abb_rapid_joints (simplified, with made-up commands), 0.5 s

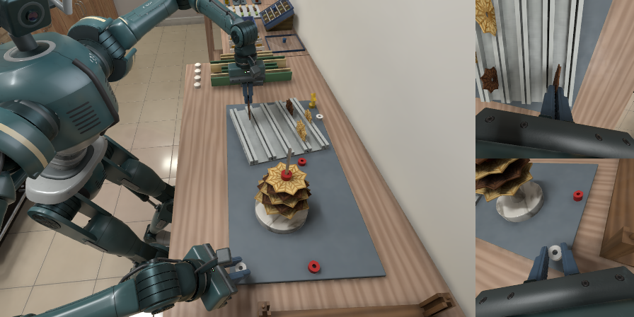R joints 32 67 -37 105 -97 48 -18, 523 -288 50, 55 47 -69, 65 -76 0, 23. L joints 117 49 -120 99 107 -74 -34, 484 244 122, 6 -7 -100, -98 -20 -4, 4. Torso joints 337. Base. Camera 568 -501 635, -12 67 -73, 99 13 -4
T_ROB_R: MoveAbsJ [32.2,66.6,-37.0,104.8,-97.1,48.0,-17.5], v10, fine, tool0;
T_ROB_R: g_MoveTo 22.7;
T_ROB_L: MoveAbsJ [117.0,48.9,-120.0,99.5,106.8,-73.5,-34.3], v10, fine, tool0;
T_ROB_L: g_MoveTo 3.5;
Set_torso [337.4];
Set_base [0.0,0.0,0.0];

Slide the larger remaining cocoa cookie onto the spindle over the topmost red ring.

T_ROB_R: MoveAbsJ [46.3,65.3,-34.1,110.2,-94.3,63.7,-9.6], v300, fine, tool0;
T_ROB_R: g_MoveTo 20.0;
T_ROB_L: MoveAbsJ [124.7,48.7,-117.4,111.7,96.0,-63.8,-24.9], v200, fine, tool0;
T_ROB_L: g_MoveTo 6.2;
Set_base [0.0,0.1,0.0];
